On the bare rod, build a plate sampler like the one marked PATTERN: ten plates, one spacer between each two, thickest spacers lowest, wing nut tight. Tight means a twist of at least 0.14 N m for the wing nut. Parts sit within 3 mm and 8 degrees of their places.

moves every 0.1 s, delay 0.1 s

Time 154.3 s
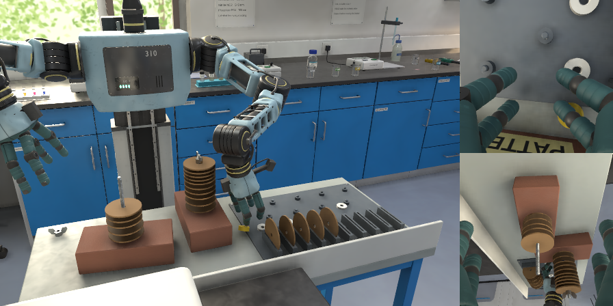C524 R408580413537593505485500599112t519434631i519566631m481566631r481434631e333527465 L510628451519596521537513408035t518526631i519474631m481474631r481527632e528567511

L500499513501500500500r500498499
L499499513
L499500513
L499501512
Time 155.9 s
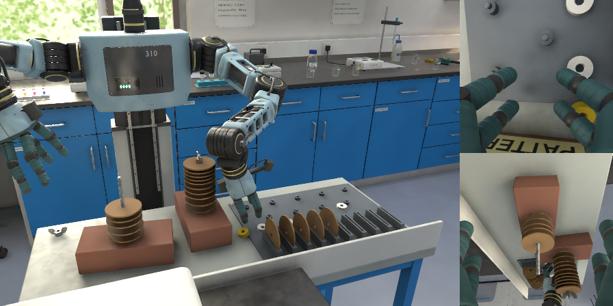C524 R407580413537593505485500599112t519434631i519566631m481566631r481434631e333527465 L509626449525593528527521406035t518526631i519474631m481474631r481526631e524566507

L494495473504507496500
L492499477502504498500
L493505484
L495510490
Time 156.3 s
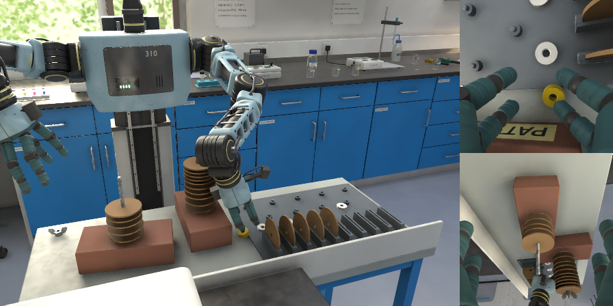C524 R407579413537593505485500599112t519434631i519566631m481566631r481434631e333527465 L507624440530590531521526406035t518526631i519474631m481474631r481526631e510563497

L498513496499501499500
L500512499
L500508501
hold
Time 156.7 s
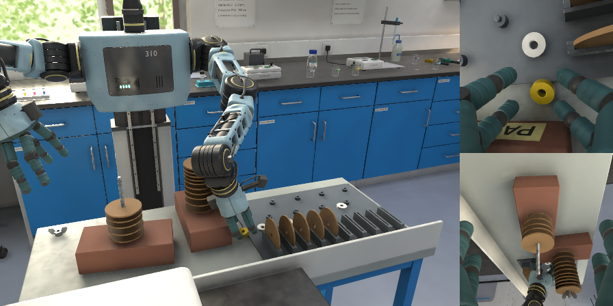C524 R407579413537593505485500599112t519434631i519566631m481566631r481434631e333527465 L506629437531590531520526405035t518526631i519474631m481474631r481526631e504564495

hold
hold
L501500502
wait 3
L501499503
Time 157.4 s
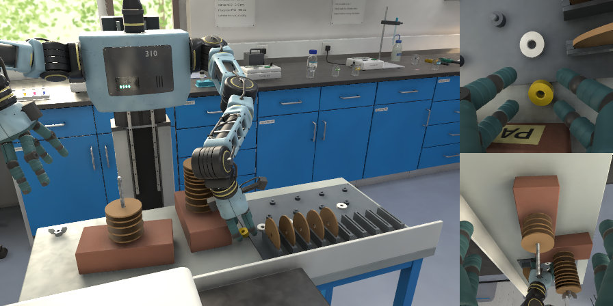C524 R407580413537593505485500599112t519434631i519566631m481566631r481434631e333527465 L506630437531590530520525405035t518526631i519474631m481474631r481526631e504564495

hold
hold
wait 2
L501500503
L502500505
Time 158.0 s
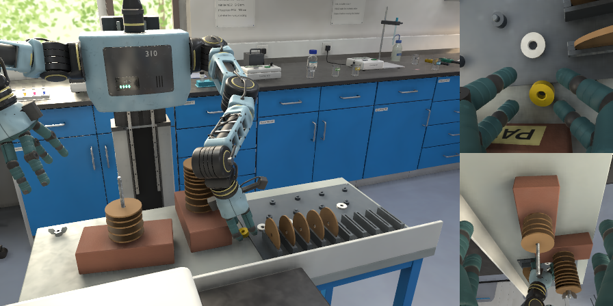C524 R407580413537593505485500599112t519434631i519566631m481566631r481434631e333527465 L506629438531590530520525405035t518526631i519474631m481474631r481526631e504565495

L503500507
L503499507
L503499507
L503499507
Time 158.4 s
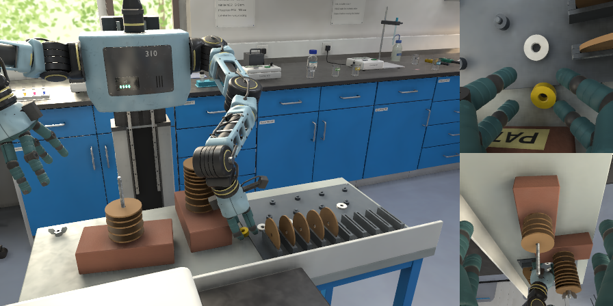C524 R407579413537593505485500599112t519434631i519566631m481566631r481434631e333527465 L507630439531590530520525405035t518526631i519474631m481474631r481526631e507565496

L503499508
L504499508
L504500508
L504500508
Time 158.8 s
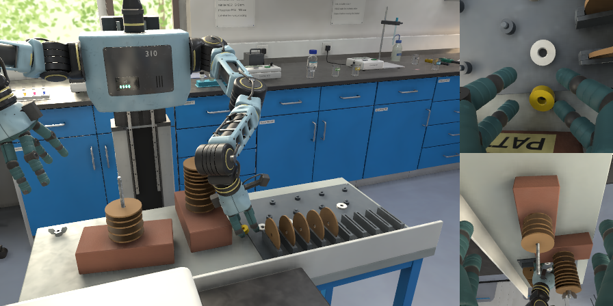C524 R407580413537593505485500599112t519434631i519566631m481566631r481434631e333527465 L508629441531590530520525405035t518526631i519474631m481474631r481526631e510565498

L503500507
L503499507
L503499506
hold
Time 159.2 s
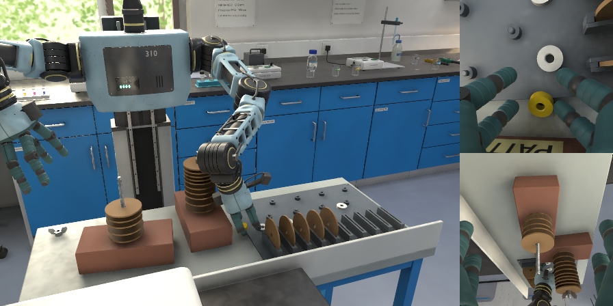C524 R407579413537593505485500599112t519434631i519566631m481566631r481434631e333527465 L509630443531590530520525405035t518526631i519474631m481474631r481526631e513566499

hold
hold
L501500502498499500500
L501501502495497501500
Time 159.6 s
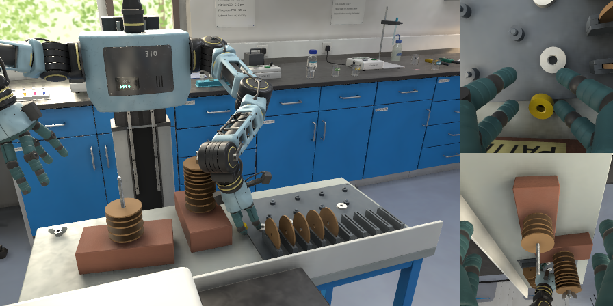C524 R407580413537593505485500599112t519434631i519566631m481566631r481434631e333527465 L509629444531590530520525405035t518526631i519474631m481474631r481526631e514566500

L501501502493496501500
L501501502493496501500
L501501502493496501500
L501502502493496501500
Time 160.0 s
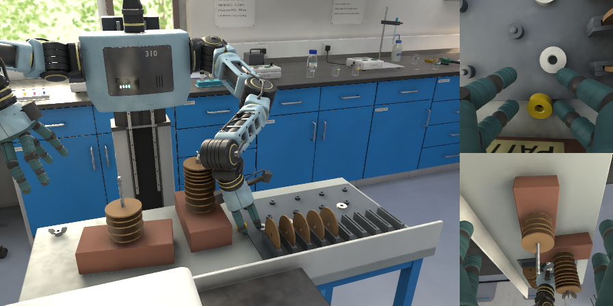C524 R407579413538593505485500599112t519434631i519566631m481566631r481434631e333527465 L509630444529592525524518404035t518526631i519474631m481474631r481525631e518567503

L501502502493496501500
L501502502493496501500
L501501501493496501500
L501501501494496501500
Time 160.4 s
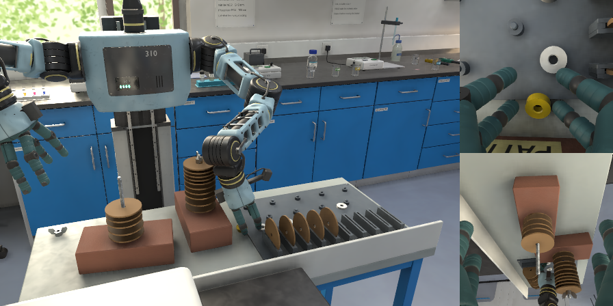C524 R407579413538593505485500599112t519434631i519566631m481566631r481434631e333527465 L509631444528594519527511404035t518526631i519474631m481474631r481525631e521568505

L501501501496497501500r500502500
hold
hold
Lr500502501
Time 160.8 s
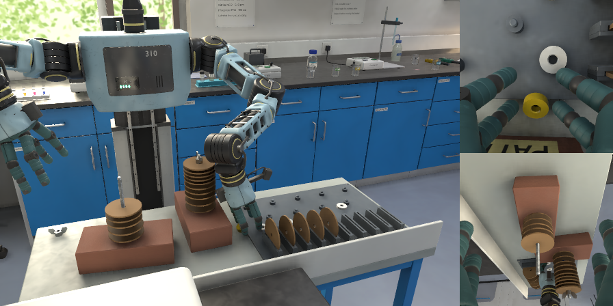C524 R407579413537593505485500599112t519434631i519566631m481566631r481434631e333527465 L509631444526596514531506405035t518526631i519474631m481474631r481524631e523568507

hold
Lt500494500i500506500m500506500r500496501
Lt500498500i500503500m500503500r500498500
Lt500495499i500508498m500508498r500492498
Lt500493498i500511497m500511497r500488497
Lr500488497
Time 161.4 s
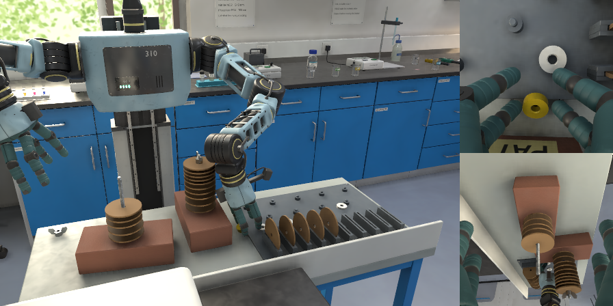C524 R407580413537593505485500599112t519434631i519566631m481566631r481434631e333527465 L509631443526596514531506405028t518522631i519478631m481478631r481523631e523568507

Lm500508498
Lm500508498
hold
hold
hold
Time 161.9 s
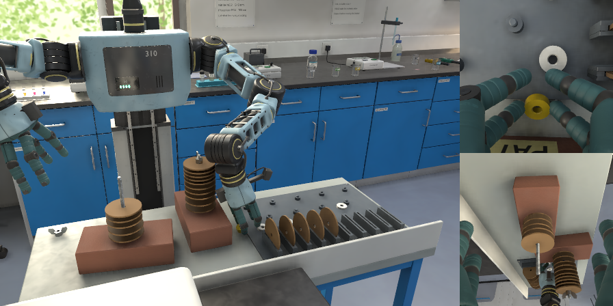C524 R407580413537593505485500599112t519434631i519566631m481566631r481434631e333527465 L509631443526596514531506405011t518515629i519488628m481481630r481520631e523568507

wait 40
L501498502
L502495503499500501500e504495501
L503491506498500503500
L506492510497499507500
L507495515497499511500
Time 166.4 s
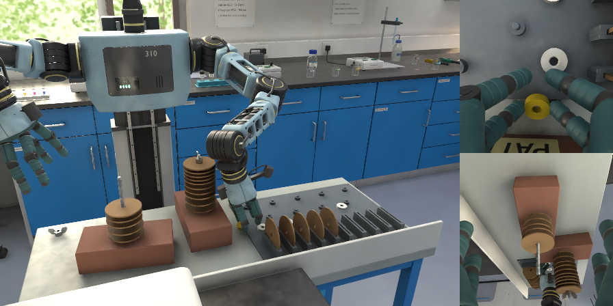C524 R407580413538593505485500599112t519434631i519566631m481566631r481434631e333527465 L510629444524596513531505405011t518515629i519488628m481481630r481520631e525567508

L508499518497499512500
L508501519497500511500
L507503517498500508500
L506505515
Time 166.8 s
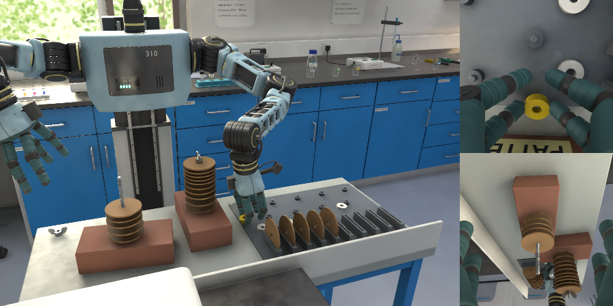C524 R408579413537593505485500599112t519434631i519566631m481566631r481434631e333527465 L512629451510599508530505405011t518515629i519488628m481481630r481520631e534568518

hold
L501502505
L500500502
hold
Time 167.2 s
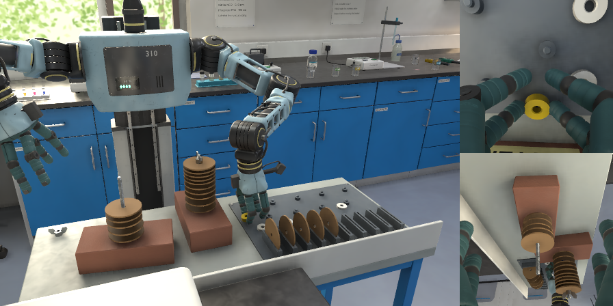C524 R407579413537593505485500599112t519434631i519566631m481566631r481434631e333527465 L513630453509599508531505405011t518515629i519488628m481481630r481520631e535568520

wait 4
L499499500
hold
hold
hold
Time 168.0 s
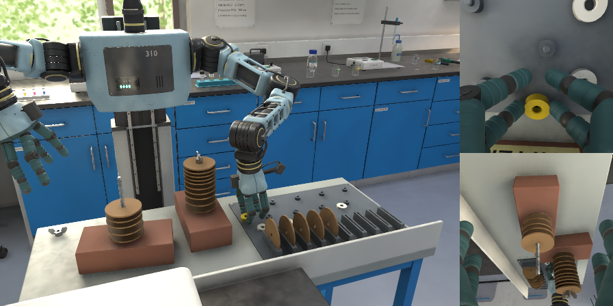C524 R407579413537593505485500599112t519434631i519566631m481566631r481434631e333527465 L513630453509599509531506405011t518515629i519488628m481481630r481520631e535568519

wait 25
L500501501
L500502501
hold
hold
hold
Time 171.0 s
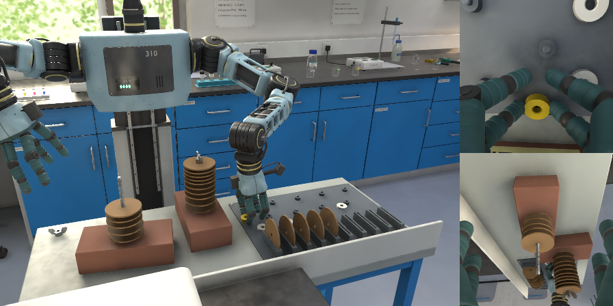C524 R407579413537593505485500599112t519434631i519566631m481566631r481434631e333527465 L513631453509599509531506405011t518515629i519488628m481481631r481520631e535568519

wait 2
Lt500501500i500499500m500506498r500493498
Lt500505501i500493502m500501499r500498499
Lt500509502i500488503m500495501r500504501
Lt500509502i500488503m500494501r500505501
Lm500494500r500506500
Lm500496500r500506500
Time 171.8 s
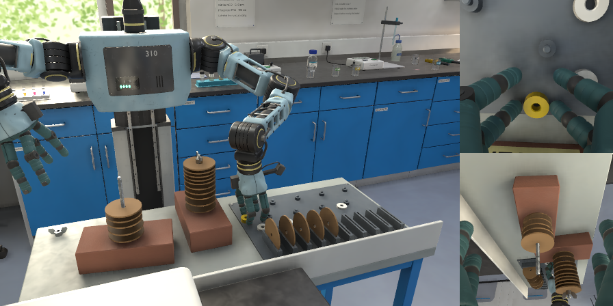C524 R407579413537593505485500599112t519434631i519566631m481566631r481434631e333527465 L513631453509599509531506405032t518525631i519477631m481476631r481523631e535568519

Li500498500m500498500r500505500
hold
L500494501499498501500
L500484501497496503500
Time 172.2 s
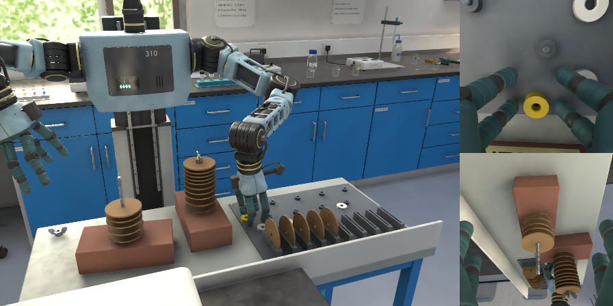C524 R407579413537593505485500599112t519434631i519566631m481566631r481434631e333527465 L513630453508599508531505405035t518526631i519475631m481474631r481527631e535568520

L499480500493491506500r500500501
L498484500489485510500r500498500
L497491499486479514500
L497494499485477515500
